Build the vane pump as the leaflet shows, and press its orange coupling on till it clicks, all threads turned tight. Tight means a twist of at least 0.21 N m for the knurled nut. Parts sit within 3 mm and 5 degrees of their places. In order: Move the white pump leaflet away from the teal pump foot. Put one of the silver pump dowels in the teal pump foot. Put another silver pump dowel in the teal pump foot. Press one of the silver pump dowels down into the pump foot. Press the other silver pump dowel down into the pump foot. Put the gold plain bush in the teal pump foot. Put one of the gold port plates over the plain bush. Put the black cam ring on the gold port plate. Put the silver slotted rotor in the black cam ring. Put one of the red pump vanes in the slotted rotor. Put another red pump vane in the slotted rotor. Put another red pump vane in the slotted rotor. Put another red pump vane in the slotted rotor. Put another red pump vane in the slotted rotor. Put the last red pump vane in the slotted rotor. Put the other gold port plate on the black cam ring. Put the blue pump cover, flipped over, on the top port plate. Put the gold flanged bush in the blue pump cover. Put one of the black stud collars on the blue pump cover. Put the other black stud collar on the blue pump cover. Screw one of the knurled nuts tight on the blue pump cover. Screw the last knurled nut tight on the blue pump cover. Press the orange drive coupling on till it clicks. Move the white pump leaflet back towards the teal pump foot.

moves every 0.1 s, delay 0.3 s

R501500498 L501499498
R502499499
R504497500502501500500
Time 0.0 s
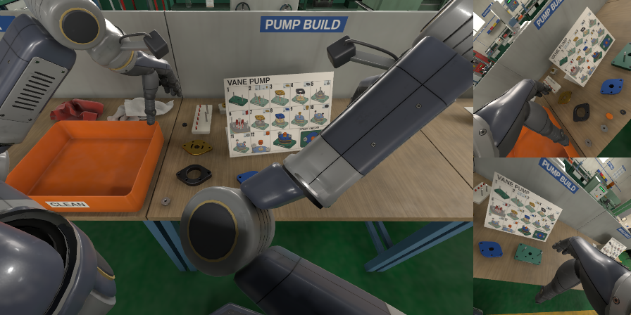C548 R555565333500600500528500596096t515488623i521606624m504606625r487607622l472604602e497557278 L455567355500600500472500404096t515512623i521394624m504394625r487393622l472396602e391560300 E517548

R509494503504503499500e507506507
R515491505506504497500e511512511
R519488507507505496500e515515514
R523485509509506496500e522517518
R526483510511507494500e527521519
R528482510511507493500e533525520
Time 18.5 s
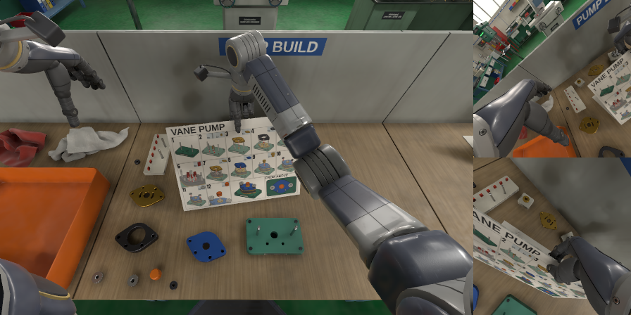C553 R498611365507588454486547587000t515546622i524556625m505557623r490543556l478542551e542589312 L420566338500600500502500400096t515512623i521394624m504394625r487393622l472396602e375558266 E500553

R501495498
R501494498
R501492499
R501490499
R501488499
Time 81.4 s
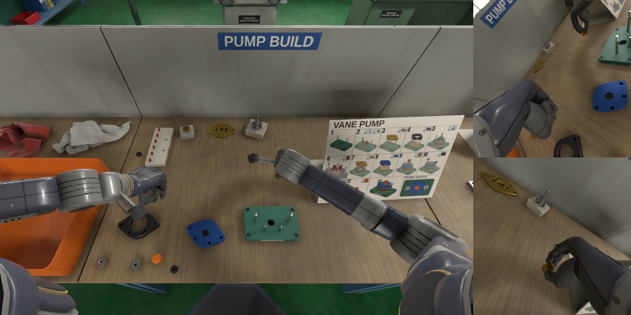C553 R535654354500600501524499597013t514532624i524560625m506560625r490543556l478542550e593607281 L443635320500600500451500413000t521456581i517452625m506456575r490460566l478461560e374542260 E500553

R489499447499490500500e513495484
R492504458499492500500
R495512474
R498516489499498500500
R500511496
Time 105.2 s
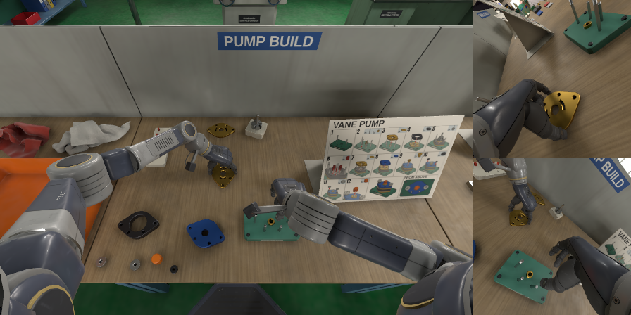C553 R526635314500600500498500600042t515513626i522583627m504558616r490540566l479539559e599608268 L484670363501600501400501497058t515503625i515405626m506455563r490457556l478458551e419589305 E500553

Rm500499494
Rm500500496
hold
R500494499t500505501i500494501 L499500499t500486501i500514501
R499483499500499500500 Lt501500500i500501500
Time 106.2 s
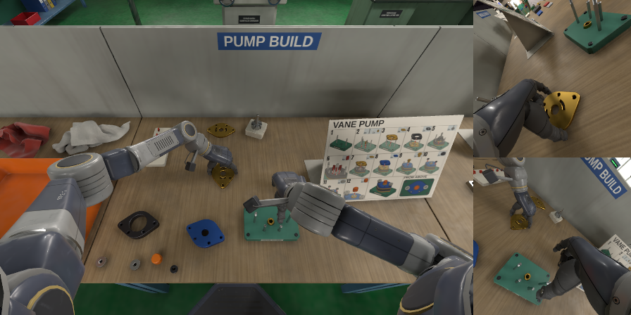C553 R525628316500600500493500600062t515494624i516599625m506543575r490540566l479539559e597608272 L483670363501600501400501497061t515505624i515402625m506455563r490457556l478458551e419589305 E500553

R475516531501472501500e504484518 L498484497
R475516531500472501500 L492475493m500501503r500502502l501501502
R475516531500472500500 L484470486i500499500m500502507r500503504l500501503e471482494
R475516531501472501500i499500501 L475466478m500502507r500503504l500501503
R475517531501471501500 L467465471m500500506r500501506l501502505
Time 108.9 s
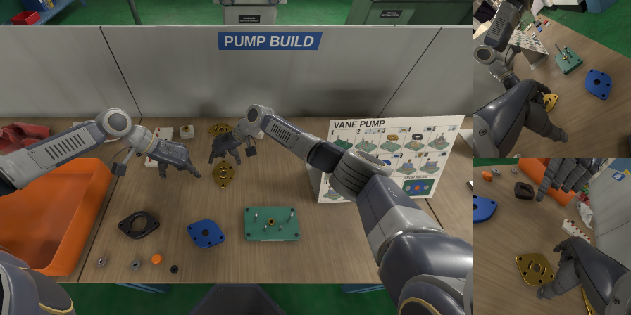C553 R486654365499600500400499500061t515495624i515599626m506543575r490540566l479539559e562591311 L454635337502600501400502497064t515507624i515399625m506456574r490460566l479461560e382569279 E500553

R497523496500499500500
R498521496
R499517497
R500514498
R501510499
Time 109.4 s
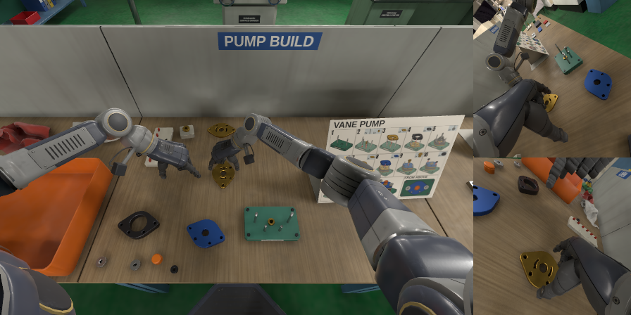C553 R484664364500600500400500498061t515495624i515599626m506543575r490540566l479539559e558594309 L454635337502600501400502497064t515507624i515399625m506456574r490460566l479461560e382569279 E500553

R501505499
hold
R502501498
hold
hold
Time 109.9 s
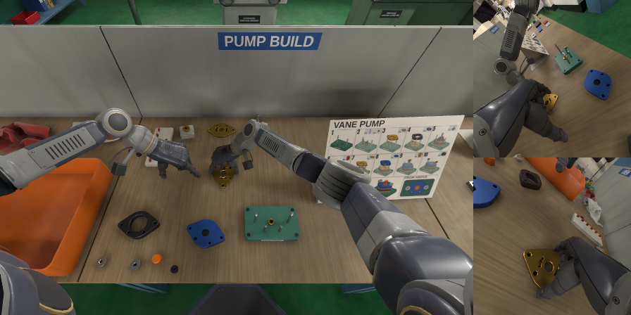C553 R484670364499600500400499498062t515494624i515599626m506543575r490540566l479539559e554596309 L454635338502600501400502497064t515507624i515399625m506456574r490460566l479461560e382569280 E500553

Rt499505500i500496500
hold
Rt500506500i500495500
Rt500506501i500495501m500500499
Rt501517502i501485502m500500497r500500498l500500498
Rt501527501i501474502r500500497
Rt501530500i502472501m500500497r500500497l501500497
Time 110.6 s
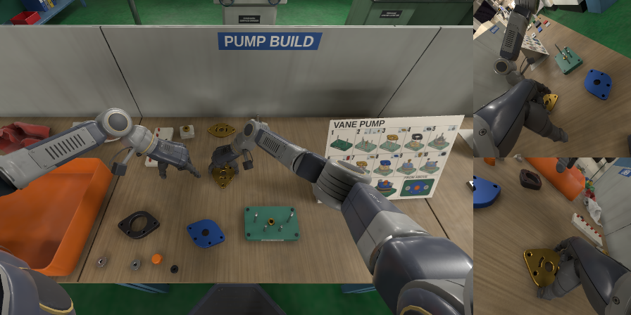C553 R484670364499600500400499498060t515496624i515598625m506543575r490540566l479539559e554596308 L454635338502600501400502497064t515507624i515399625m506456574r490460566l479461560e382569280 E500553

Rt501530500i502471501m500500497r500500497
Rm500500497r500500497l501501498
Ri501471500m500500497r500500497l500500498
Ri501472500m500500497r500500497l500500498
hold
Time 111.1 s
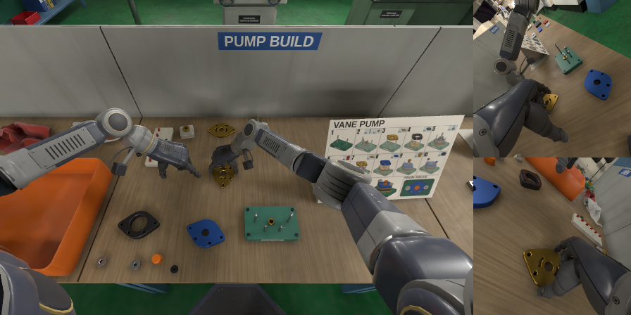C553 R484669364499600500400499498057t515498624i515596626m506543571r490540563l479539556e554596309 L454635338502600501400502497064t515507624i515399625m506456574r490460566l479461560e382569280 E500553

Rm501500497r500501497l500501498
hold
hold
R502501499m500501498r500501499l500501499
R501499499
R501498499
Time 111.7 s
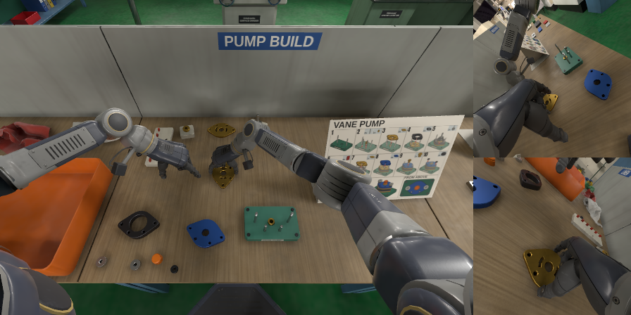C553 R484669364499600500400499498057t515498624i515596626m507543565r490541557l479541552e554596309 L454635338502600501400502497064t515507624i515399625m506456574r490460566l479461560e382569280 E500553

R501496499m500501499r500501499l500500499
R501494498 L501499499
R501492498
R501490498e504494503
R501489499
R501488499
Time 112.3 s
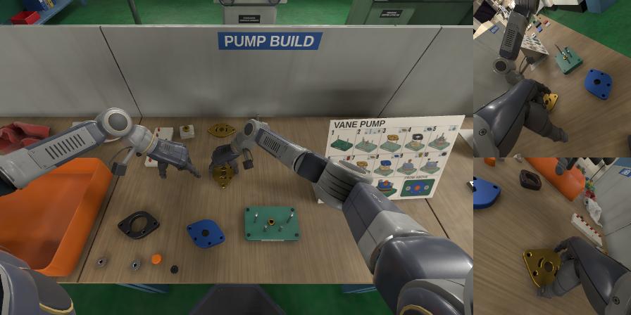C553 R484669363500600500400500498058t515498624i515596626m507545563r490542556l478541551e555596308 L454635337502600501400502497064t515507624i515399625m506456574r490460566l479461560e382569279 E500553

R501487499
R501488499
R501491499
hold
R500496498
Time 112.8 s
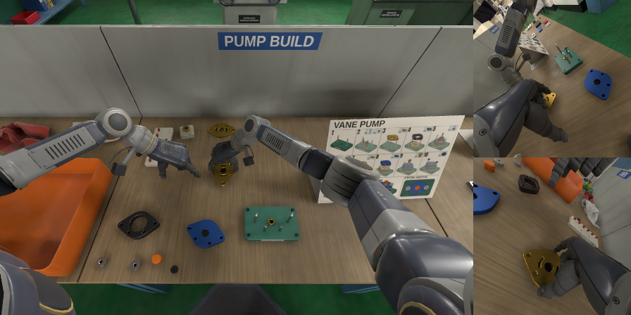C553 R484664363500600500400500498058t515498624i515596626m507545562r490542556l478541551e558594309 L454635337502600501400502497064t515507624i515399625m506456574r490460566l479461560e382569279 E500553

R500497498
hold
Li500499500
Lt517490502i501492497m500500506r500500501
Lt545465496i504480491m498490532r499500517l500501504
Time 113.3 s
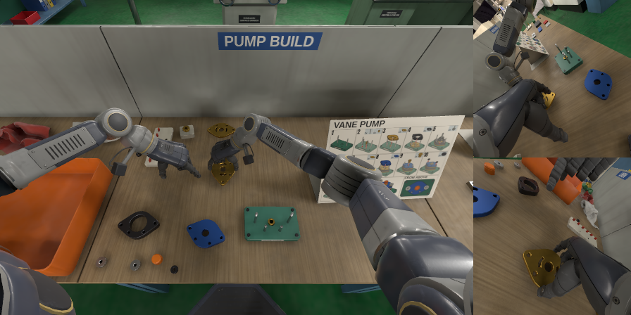C553 R484662363500600500400500498058t515498624i515596626m507545562r490542556l478541551e558594309 L454635337502600501400502497064t515507624i515399625m506456574r490460566l479461560e382569279 E500553

Lt556437479i508467480m497447550r496473548l496492529
Lt536420460i509466477m498403527r492421545l488458543
Lt498425456i507474478m500405492r494403513l478424522
Lt482453470i504489488m502446476r496428482l485428494
Lt484481489i501497497m501490492r500479488l494465486
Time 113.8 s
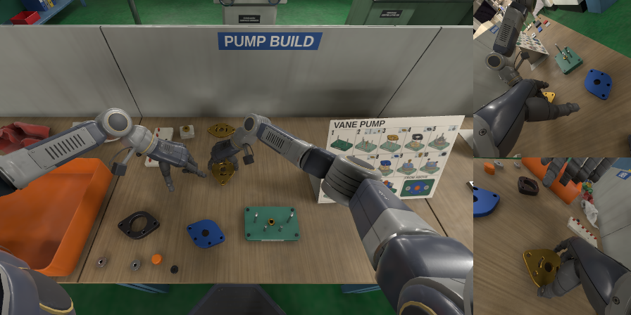C553 R484662363500600500400500498058t515498624i515596626m507545562r490542556l478541551e558594309 L454635337502600501400502497045t571459613i521374614m503424623r488448605l480458581e382569279 E500553

Lt492497500i497511511m500509506r500497498l500489491
Lt495512509i491540525m499545520r501520512l501504503
Lt488527512i491571526m500587500r504570509l506537515
Lt478539507i495575512m502588462r507592474l515572498
Lt470542496m503552454r506566450l516567467
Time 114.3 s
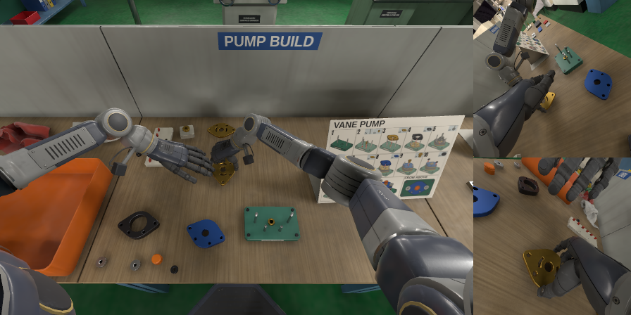C553 R484662363500600500400500498058t515498624i515596626m507545562r490542556l478541551e558594309 L454635337502600501400502497023t559400578i524365607m504359613r483364606l459382589e382569279 E500553

Lt478530494r503523456l504537458
Lt488516495l504508476
Lt495505498m500501494r500500494l503500494
L502499498t497503498i501504499m500500495r500500498l502499497
L509500495501498499500
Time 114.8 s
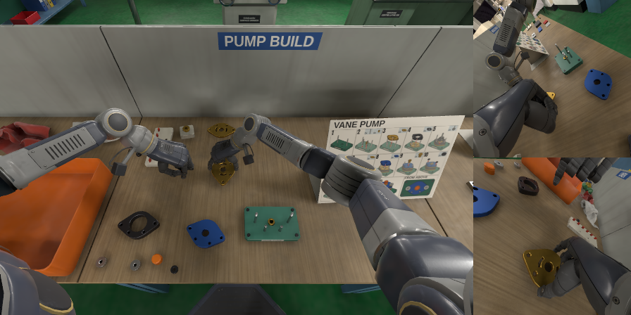C553 R484662363500600500400500498058t515498624i515596626m507545562r490542556l478541551e558594309 L454635337502600501400502497000t526452583i516448626m506456580r490460569l476462565e382569279 E500553

L517501492501496498500
L525501488501493498500t499500500l500500499e501499502
L532501485502491497500e501499502
L538502482502489496500e502499504
L542503481502488495500e505496510
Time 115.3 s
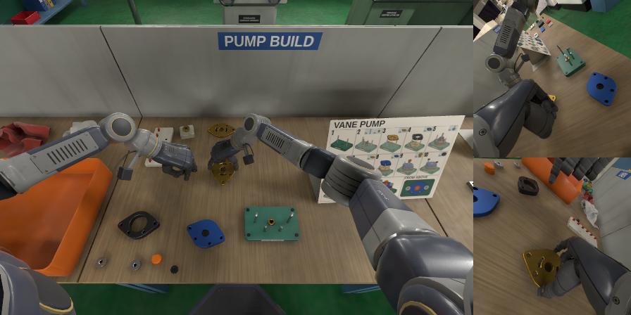C553 R484662363500600500400500498058t515498624i515596626m507545562r490542556l478541551e558594309 L459635336504600502400504492000t522456580i518452625m506456575r490460566l478461560e382570279 E500553

L541503481502488495500e508491516
L539503482502488496500e511494519
L538502482502489496500e512510515
L537502481501490495500e512540501
R501497499 L536502483502490495500e515561490
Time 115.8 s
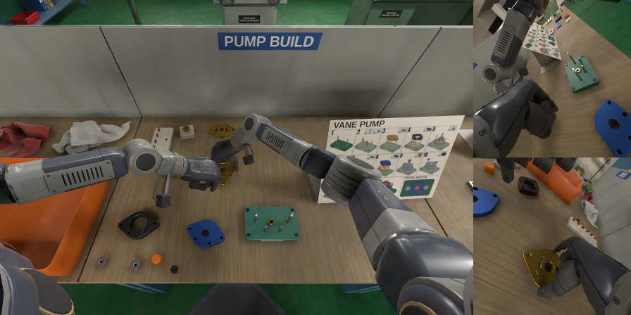C553 R484663363500600500400500498058t515498624i515596626m507545562r490542556l478541551e558594309 L480637327510599507405511472000t521456580i518452625m506456575r490460566l478461560e384567283 E500553

L539502483503488495500
L543503481503487495500
L545503481503486495500
L545503481503487495500
L544503480502487496500e551546475
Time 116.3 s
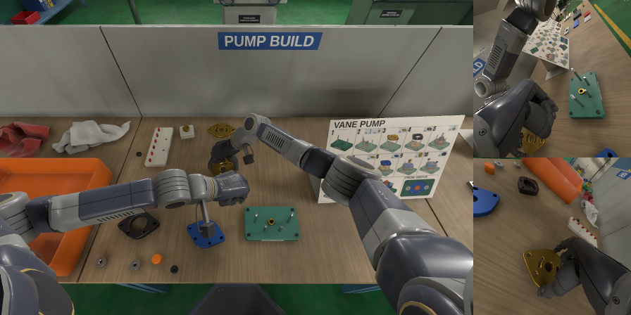C553 R484662363500600500400500498058t515498624i515596626m507545562r490542556l478541551e558593309 L502639318517598513414521454000t521456580i518452625m506456575r490460566l478461560e393590282 E500553

L541504481502488496500e550537473
L533508484503490496500e540527472
L524513488502493497500
L514514493501496498500
L505513497
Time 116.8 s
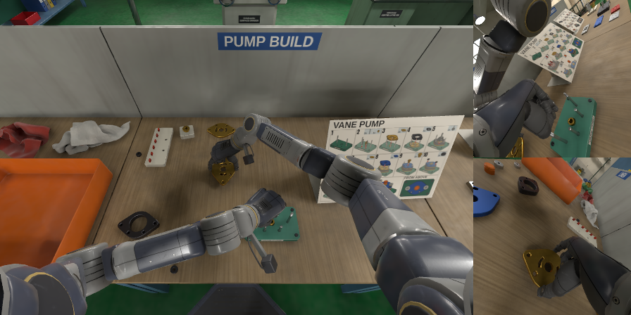C553 R484663364499600500400499498058t515498624i515596626m507545562r490542556l478541551e558593310 L526641309522595521430530435000t521456580i518452625m506456575r490460566l478461560e419620269 E500553

L500508499501500500500
hold
hold
hold
hold
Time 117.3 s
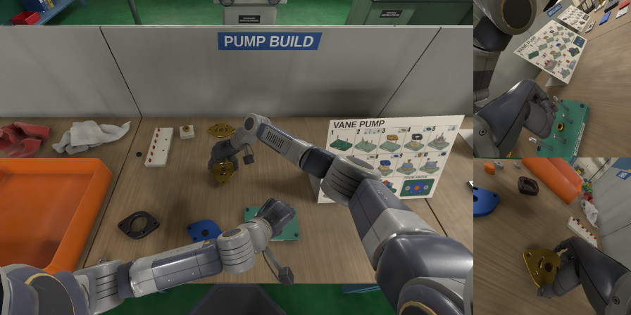C553 R484663364500600500400500498058t515498624i515596626m507545562r490542556l478541551e558594310 L531647307522595523434532432000t521456580i518452625m506456575r490460566l478461560e427625262 E500553

hold
hold
L499500499
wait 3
L500502498
L500505497500499499500
L500508498
L500509499
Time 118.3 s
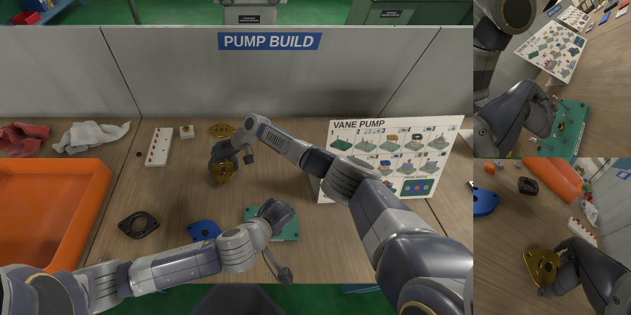C553 R484663364500600500400500498058t515498624i515596626m507545562r490542556l478541551e558593310 L531647307522595524434532432000t521456580i518452625m506456575r490460566l478461560e426625262 E500553

L500508499
L500507499
L500507500
L500507500
L500506500
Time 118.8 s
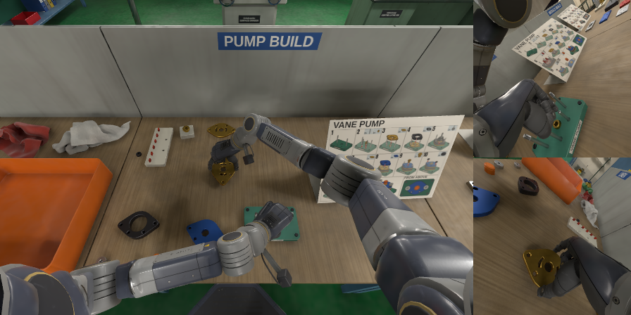C553 R484663364500600500400500498058t515498624i515596626m507545562r490542556l478541551e558594310 L531652306523594524435533432000t521456580i518452625m506456575r490460566l478461560e425625262 E500553

L500508500
L500511501i499499500
L500513501
Li499499500
L499513500i500499500
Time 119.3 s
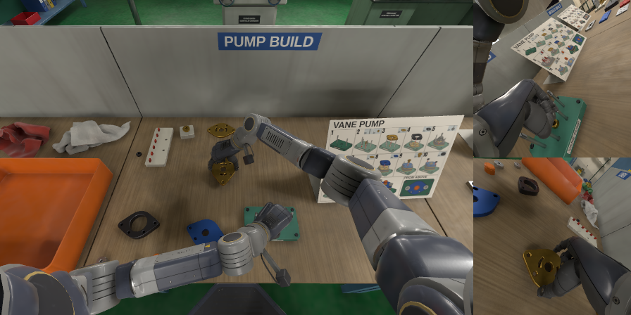C553 R484662364500600500400500498058t515498624i515596626m507545562r490542556l478541551e558594310 L531654307524594524435534432000t521456580i518453624m506456575r490460566l478461560e425625262 E500553

Li499498501
Li499497501
L499513500
L499516501i500499500
L500518501i499498501
Li499497501
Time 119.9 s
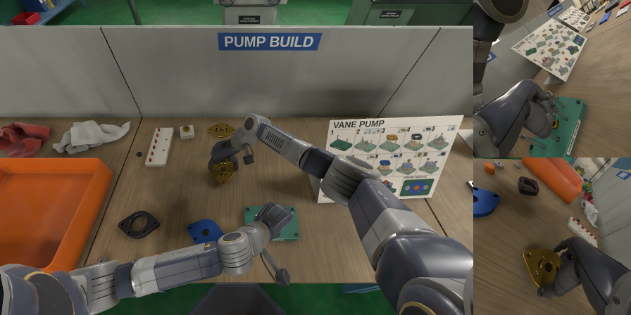C553 R484663364500600500400500498058t515498624i515596626m507545562r490542556l478541551e558594310 L532654308525594524435535432000t521456580i517454624m506456575r490460566l478461560e425625262 E500553

Li500499501
hold
L499516500
L499515500i500501499
L499507500
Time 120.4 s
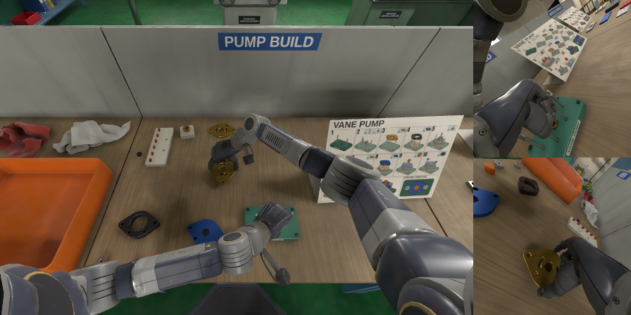C553 R484663364500600500400500498058t515498624i515596626m507545562r490542556l478541551e558594310 L532655308525594525435535433000t521456580i517451625m506456575r490460566l478461560e425625262 E500553

L499496500i500502499
L499480500
L496464500i500502499
L485458500499500501500i500503499
R500497497 L472461502498499502500
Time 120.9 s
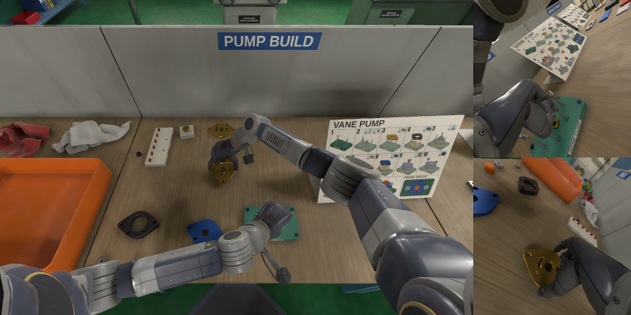C553 R484663364500600500400500498058t515498624i515596626m507545562r490542556l478541551e557593310 L531653308523594524435533432000t521456580i517452624m506456575r490460566l478461560e425625262 E500553

R502497497501501500500 L460475505497499503500i500501500
R503495496500503500500 L452489507496499504500
R505494493500506500500 L448497507495499505500
R506492490500507500500 L447500506495498505500i500499501
R508490488500509500500 L447500506496498504500
